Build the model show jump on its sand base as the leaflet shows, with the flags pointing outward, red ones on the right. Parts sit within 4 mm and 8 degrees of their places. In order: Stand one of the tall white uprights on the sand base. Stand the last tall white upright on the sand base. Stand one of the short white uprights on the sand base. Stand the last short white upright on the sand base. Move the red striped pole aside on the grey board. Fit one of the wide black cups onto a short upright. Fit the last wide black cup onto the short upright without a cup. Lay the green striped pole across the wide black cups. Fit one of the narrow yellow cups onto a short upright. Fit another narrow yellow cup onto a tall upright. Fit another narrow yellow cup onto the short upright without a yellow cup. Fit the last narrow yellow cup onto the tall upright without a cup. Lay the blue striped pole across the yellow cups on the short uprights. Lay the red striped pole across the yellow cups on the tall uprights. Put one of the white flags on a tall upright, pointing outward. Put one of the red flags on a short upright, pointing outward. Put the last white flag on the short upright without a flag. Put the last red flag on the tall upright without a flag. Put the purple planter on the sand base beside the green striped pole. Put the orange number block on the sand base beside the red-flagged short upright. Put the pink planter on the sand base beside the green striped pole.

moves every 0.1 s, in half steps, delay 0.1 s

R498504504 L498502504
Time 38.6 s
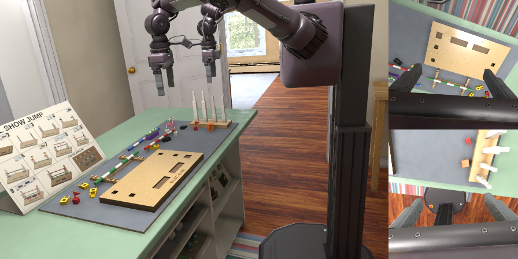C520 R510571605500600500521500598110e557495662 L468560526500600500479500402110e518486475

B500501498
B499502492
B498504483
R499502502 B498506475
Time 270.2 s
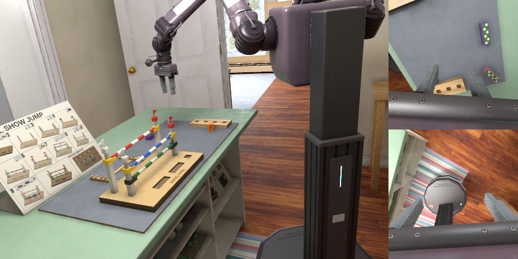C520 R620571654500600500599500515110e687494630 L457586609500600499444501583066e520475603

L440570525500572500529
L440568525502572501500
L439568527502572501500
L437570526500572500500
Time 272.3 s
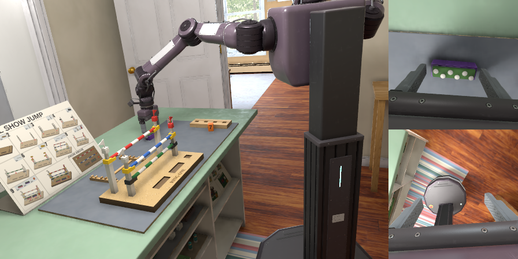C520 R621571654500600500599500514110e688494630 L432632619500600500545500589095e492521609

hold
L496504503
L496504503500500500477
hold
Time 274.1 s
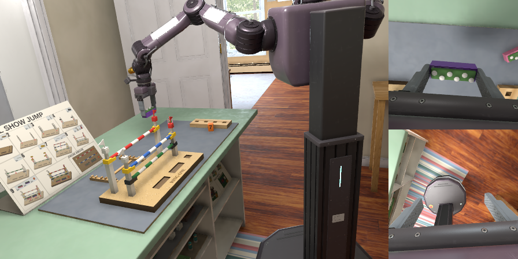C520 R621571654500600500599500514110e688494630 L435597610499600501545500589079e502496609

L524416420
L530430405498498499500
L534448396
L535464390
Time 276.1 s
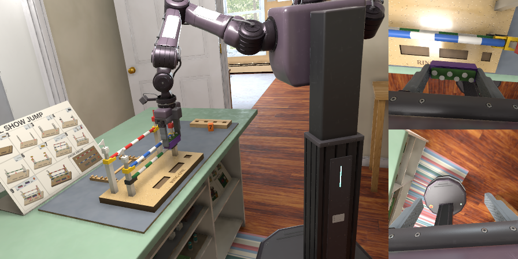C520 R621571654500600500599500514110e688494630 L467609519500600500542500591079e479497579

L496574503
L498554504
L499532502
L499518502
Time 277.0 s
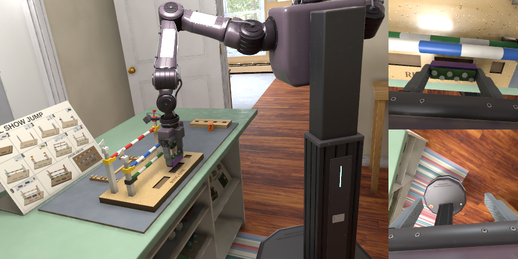C520 R621571654500600500599500514110e688494630 L467622519499600500542501591079e476503573

L497504501501500498500
L497510501499500497500
L499514502497500496500
L501514503498500495500
L499514502
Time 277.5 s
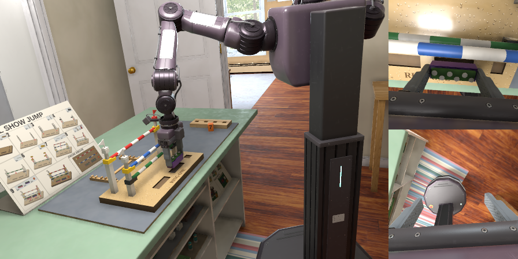C520 R621571654500600500599500514110e688494630 L467624519502600499543500590079e475503573

L498514499
L497514501498500499500
L498514504
L498514504
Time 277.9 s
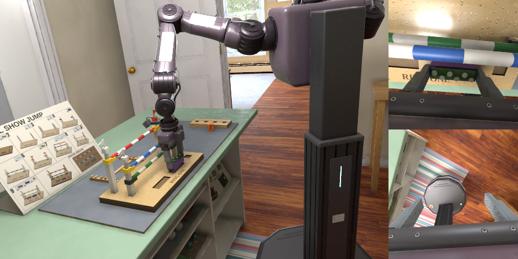C520 R621571654500600500599500515110e688494630 L467626519503600499543500591079e475504572

L497514501
L498512499
L499512502
L498512504
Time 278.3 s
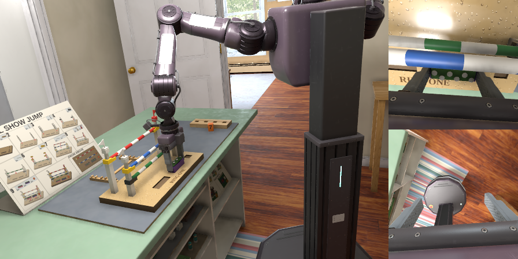C520 R621571654500600500599500514110e688494630 L467629519503600498542500591079e474505571

L497510501
L497504501
hold
hold
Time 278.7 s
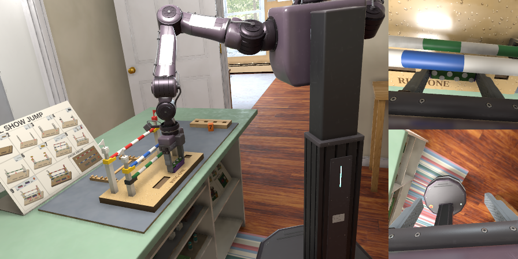C520 R621571654500600500599500514110e688494630 L467629519503600499543500591079e474506570

hold
hold
hold
L497504501500500500513
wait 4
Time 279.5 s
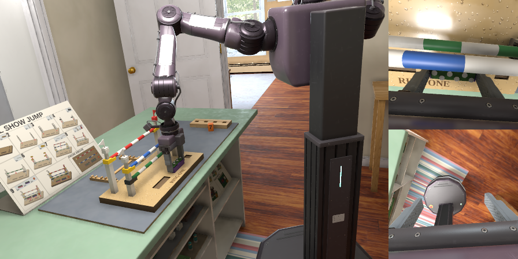C520 R621571654500600500599500514110e688494630 L467629519503600499543500591092e474506570

hold
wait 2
L497486501
L497466501500500500460
L498442504500500500460
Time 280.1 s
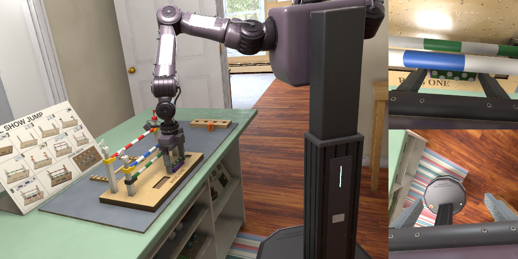C520 R621571654500600500599500514110e688494630 L467627519503600499543500590092e475504572

L501424507500502500460
L505408521502508501460
L512402538502514501469
L520418565503522504500
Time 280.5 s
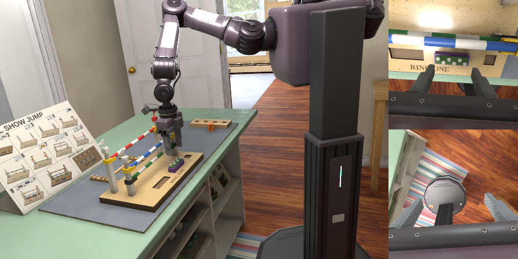C520 R621571654500600500599500514110e688494630 L468608522502600499546500589052e483495584

L528442589505532507500
L534474604507538508500
L536500612508540506500
L538516613508542506500
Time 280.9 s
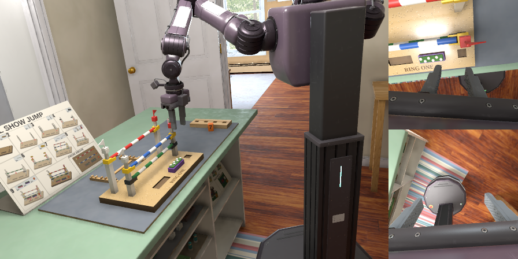C520 R621571654500600500599500514110e688494630 L474597538497600502564501577041e495489597

L537522610508540506500e574484548
L532520594507534504500e564486533
L525518577507528504500e554496531
L522516570507526504500e554542556
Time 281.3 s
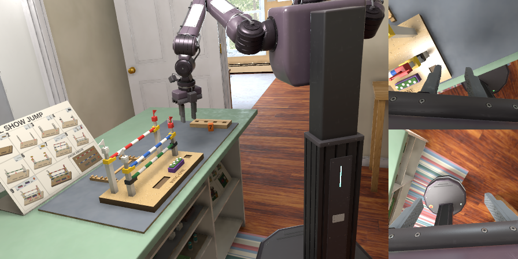C520 R621571654500600500599500514110e687494630 L483600563493599510585500553041e513487610

L525518581508530502500e574596586
L535524597508534502500e593582572
L542526610510538503500e594510527
L543524613512540502500e588480508
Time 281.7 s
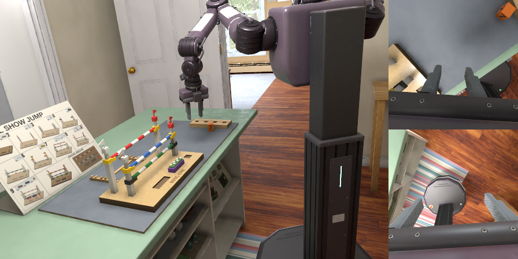C520 R621571654500600500599500514110e687494630 L490605582494598516595500531041e531500624

L540524609512542502500e585492506
L542524610511542501500e584502503
L538532604510536498500
L531544588510530498500
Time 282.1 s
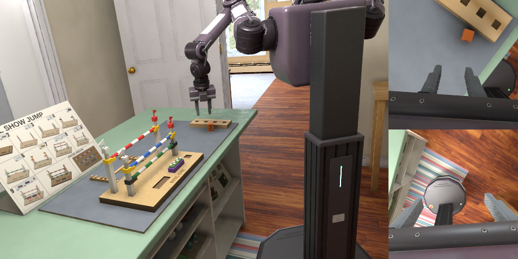C520 R621571654500600500599500515110e687494630 L500609606500597526600500500041e547501625

L518550557507520499500
L506546523
L498534504500502500500
L498518499
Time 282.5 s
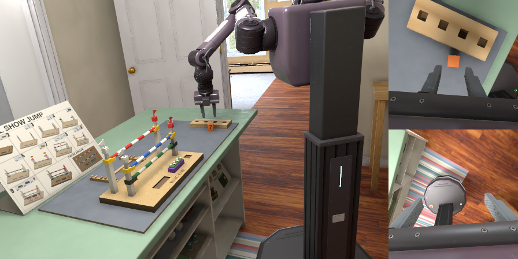C520 R621571654500600500599500515110e687494630 L503619616503596529599500488041e548508627

L498510499
L497506501
hold
hold
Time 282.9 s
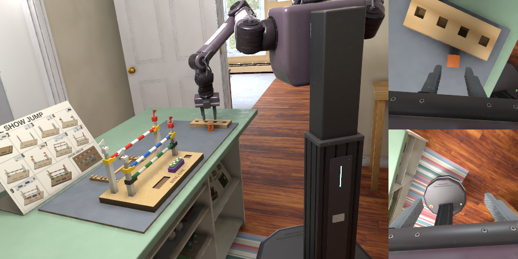C520 R621571654500600500599500514110e687494630 L503620616503596529599500488041e548508627

L498516508
L500532513
L501544516
L501546516
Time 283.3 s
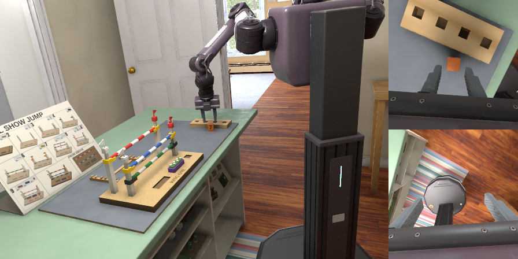C520 R621571654500600500599500514110e687494630 L504625618503596529599500488041e548512628

L498536512
L498522508
L498512504
hold
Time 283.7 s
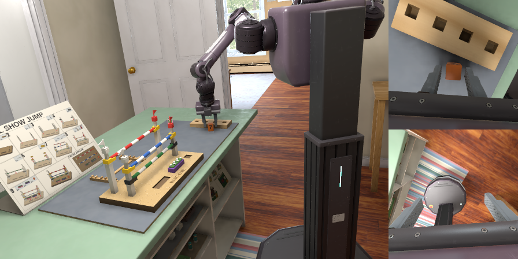C520 R621571654500600500599500515110e687494630 L504630620503596529599500488041e548516629

hold
L497502501500500500476
hold
hold
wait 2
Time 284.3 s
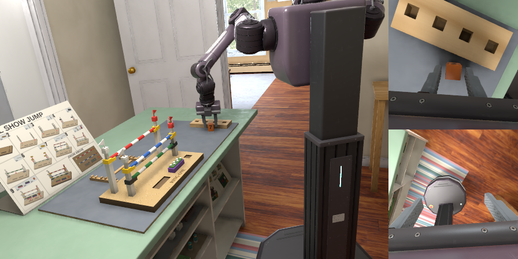C520 R621571654500600500599500514110e687494630 L504630620503596529599500488038e548515629

hold
hold
hold
hold
L497504501500500500490
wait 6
L497486501
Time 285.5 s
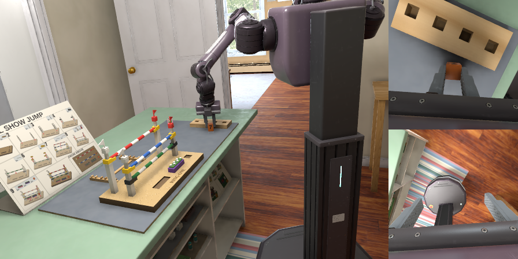C520 R621571654500600500599500514110e687494630 L504630620503596529599500488025e548516629

L496468495501496498500
L486454470501484498500e497456492
L476450438498472499500e481454490
L467462413498460499500
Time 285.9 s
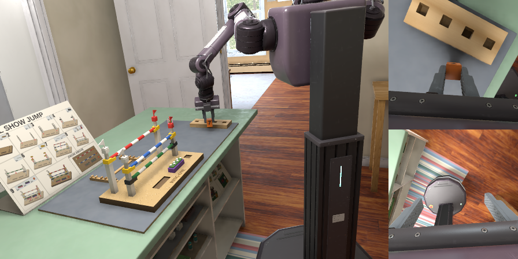C520 R621571654500600500599500514110e687494630 L501620612500596529600500500025e545508627

L461480398500452500500
L456490394500450500500
L459492393500448500500
L460490391500448500500
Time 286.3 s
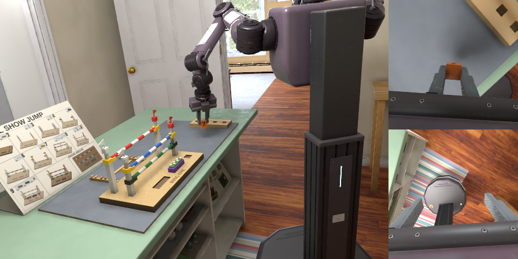C520 R621571654500600500599500515110e687494630 L493616589489595528593500537025e525509625

L461488389498450499500e399552472
L461488389500450500500e405566470
L458488390500450500500e387508436
L457488392500450500500e379444398
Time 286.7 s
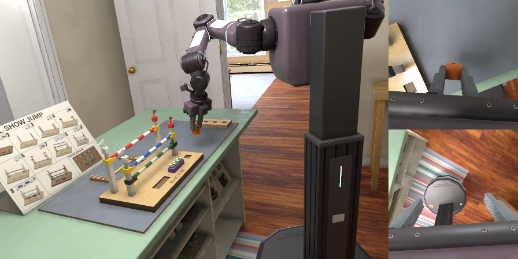C520 R621571654500600500599500514110e688494630 L485612564479595521572500569025e501516615

L462492392500450500500e399426386
L468508402498454499500e424446390
L476524422498464499500e444482417
L484534458498480499500e465506450
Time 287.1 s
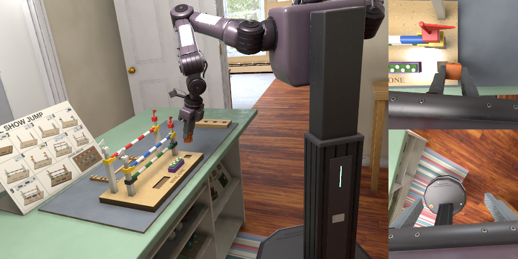C520 R621571654500600500599500514110e688494630 L478613543474595514545499589025e483505592

L492538489
L495530504
L496518503
L497510501
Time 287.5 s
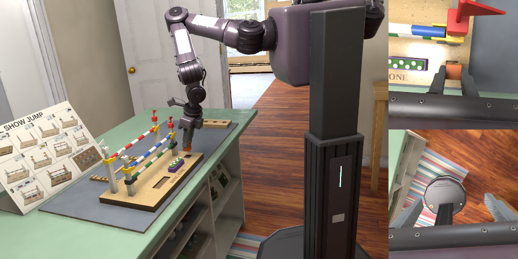C520 R621571654500600500599500514110e688494630 L477619541474596513543500590025e480507589

hold
hold
hold
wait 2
L497506501
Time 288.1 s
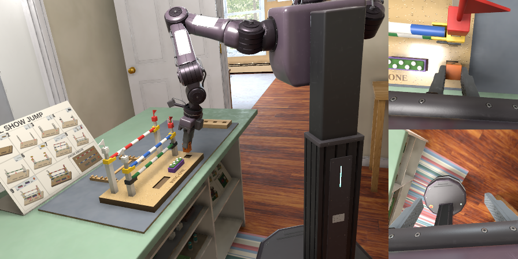C520 R621571654500600500599500514110e688494630 L477619541474596513543500590025e480507588

L497512501
L496514500
L496514500
L495514502
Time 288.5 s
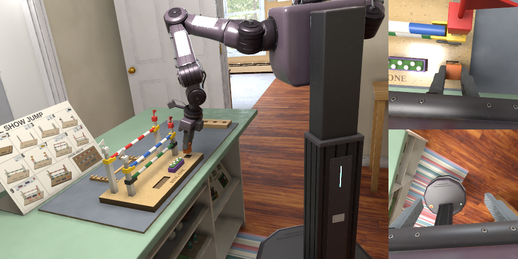C520 R621571654500600500599500514110e688494630 L477621541474596513543499590025e479508587

L496514503
L499514502
L499514502
L497516501
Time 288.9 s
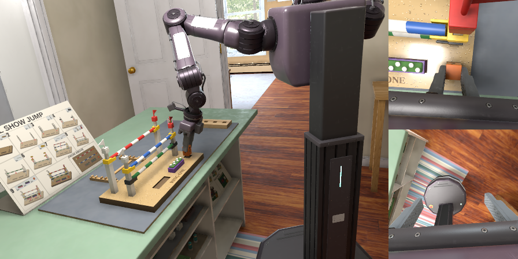C520 R621571654500600500599500515110e688494630 L477623541474596513543500590025e478509586

L496514503
L496512503
L499510502
L499512502
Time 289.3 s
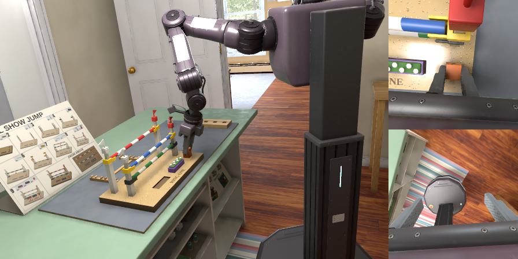C520 R621571654500600500599500514110e688494630 L477625541474596513543500590025e478510585

hold
L497506501
L496504503
hold
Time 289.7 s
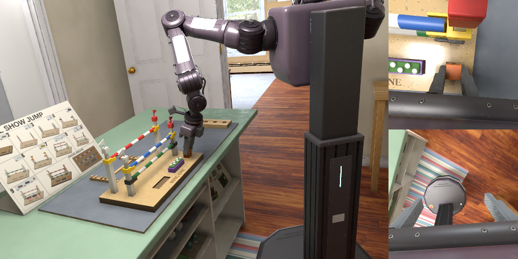C520 R621571654500600500599500514110e688494630 L477626541474596513543500590025e477510584

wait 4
L497504501500500500513
hold
hold
hold
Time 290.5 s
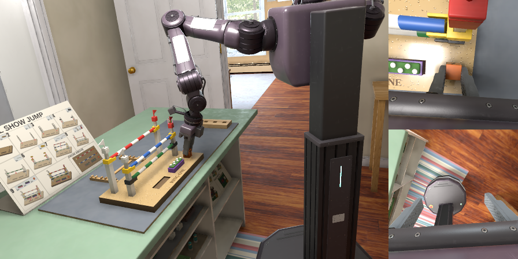C520 R621571654500600500599500514110e688494630 L477626541473596513543500590025e477510584

hold
hold
hold
hold
L499484502
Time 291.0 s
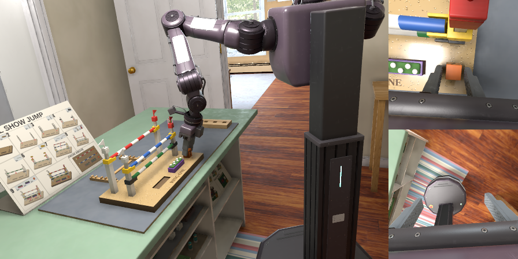C520 R621571654500600500599500514110e688494630 L477626541473596513543500590038e477510584

L498464504500498500540
L498446521498496499540
L500438547497494496540
L502460582497488494540
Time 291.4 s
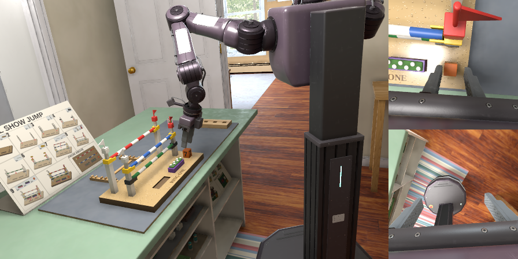C520 R621571654500600500599500514110e688494630 L477615545474596511540500592038e486503596

L502490612497484492540
L501504623497482489540
L499506622497480489530
L493506621496480491500
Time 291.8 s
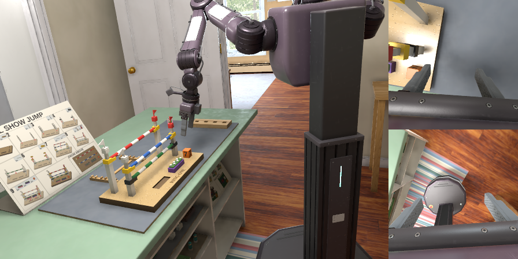C520 R621571654500600500599500514110e687494630 L478613567479598507530500596086e507497612

L488504622497482489500
L481504623498484490500
L473504621500484491500
L468506621500484491500e519488499
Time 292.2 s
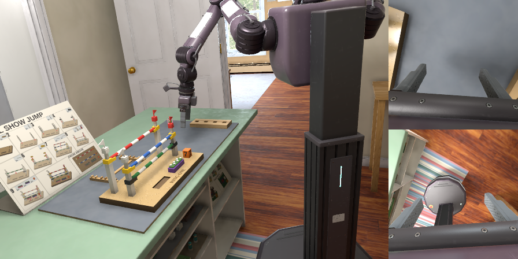C520 R621571654500600500599500515110e687494630 L474613597486599502515500599095e529493620

L462506620497484492500e502494496
L458504618499486493500e488502498
L456504615499486493500e474506498
L453504615500486491500
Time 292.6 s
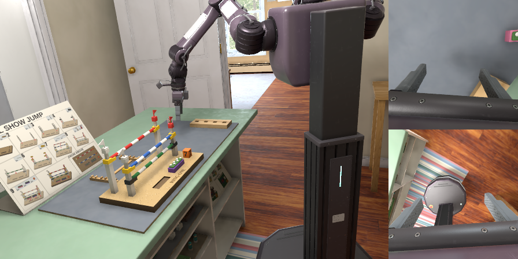C520 R621571654500600500599500515110e688494630 L466614623492600499504501600095e525494619

L450504616502488492500e462528500
L450504616501488494500e466550509
L453508615501488494500e461560506
L456518606503490495500e450572501
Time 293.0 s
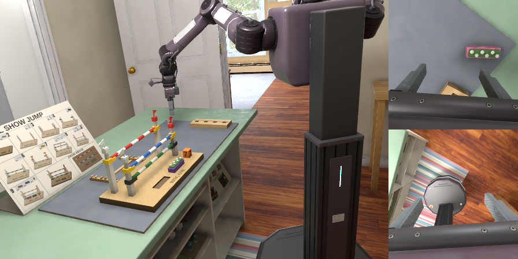C520 R621571654500600500599500514110e688494630 L456614648497600499494501600095e514505620

L463532587503492495500e446576492
L478542550502494496500e463560492
L491544518e492546503
L497530505
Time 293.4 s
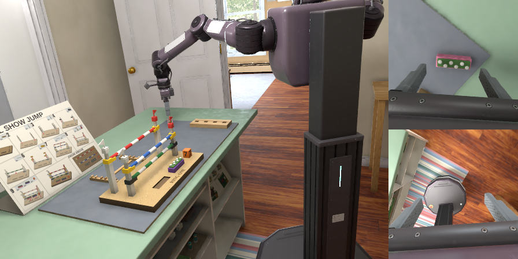C520 R620571654500600500599500515110e688494630 L450621659500600499489501599095e505520618

L498516504
hold
L496506503
hold
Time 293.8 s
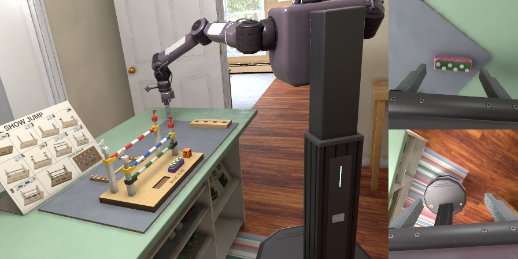C520 R621571654500600500599500514110e688494630 L451623659500600500489500599095e505522618

hold
hold
hold
L502518501e513512509
L506534501e516526513
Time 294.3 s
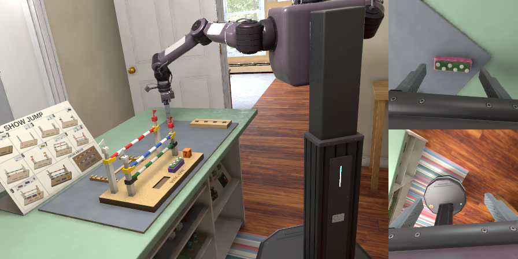C520 R621571654500600500599500514110e688494630 L451623659500600500489500599095e505522618

L504546502e508532506
L498546504e502534501
L496538503e500526500
L496526503e501516503
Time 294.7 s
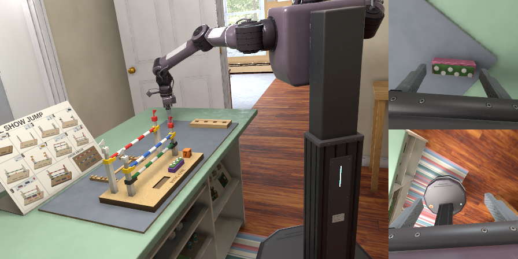C520 R621571654500600500599500514110e688494630 L452630659500600500489500599095e505530619

Le508504502
hold
hold
L498506504500500500477
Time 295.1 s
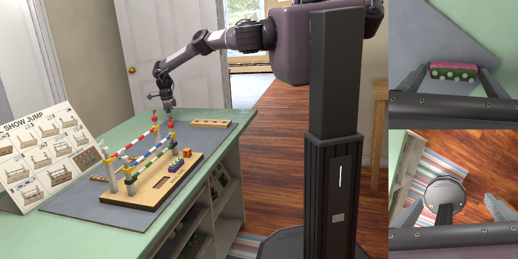C520 R621571654500600500599500515110e688494630 L452633659500600500489500599095e505533618

hold
hold
hold
hold
hold
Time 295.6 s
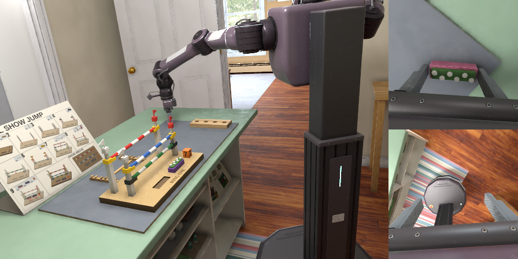C520 R621571654500600500599500514110e688494630 L452633659500600500489500599080e505533618

hold
hold
L496504503498500499490
L497500501
L497484501500500500500
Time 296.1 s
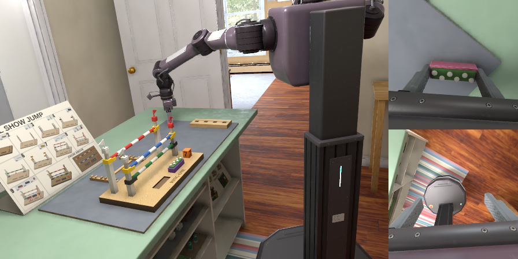C520 R621571654500600500599500514110e688494630 L452633659500600499489501599079e505533618

L497462501
L498432487500502500500
L496408469
L497410442500506500500
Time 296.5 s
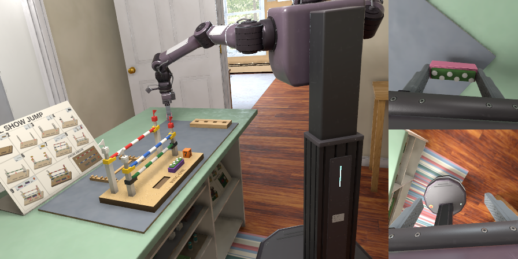C520 R621571654500600500599500514110e688494630 L452618655499600500490500600079e511521622

L494428413498510499500
L490452395498510499500
L488474385498510499500
L485484382498512499500e510478498
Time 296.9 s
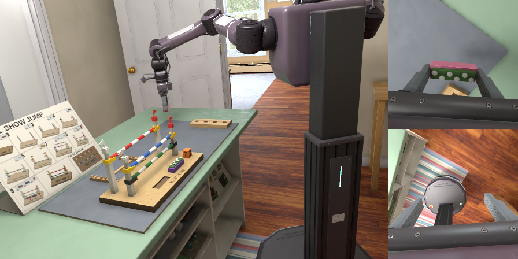C520 R621571654500600500599500514110e688494630 L451606633499600500498500600079e518512623

L481486382498512499500e492470489
L473486380498512499500e474478484
L466486383498512499500e463472476
L460488387498512499500e455474470
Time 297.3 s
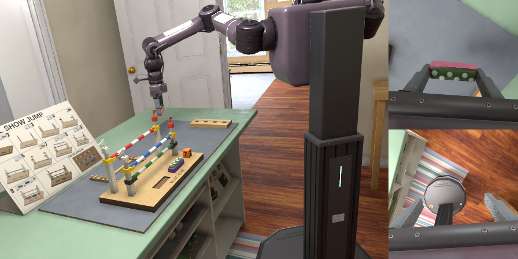C520 R621571654500600500599500515110e688494630 L446601607500600500507500600079e512507619

L458488386500512500500e450486467
L461488385500512500500e447480459
L466488385498510499500e450482458
L474488382498510499500e451488456
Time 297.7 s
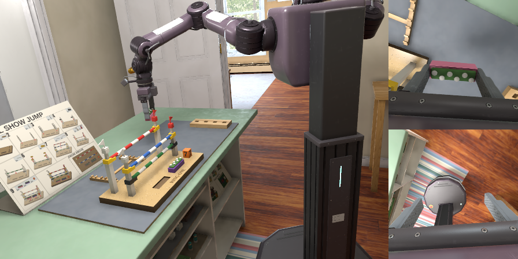C520 R621571654500600500599500514110e688494630 L438598581500600500516500599079e499504610

L479488381500510500500e453478448
L488490381500510500500e455484447
L495490380499510502500e461486446
L502488379499510502500e464484443
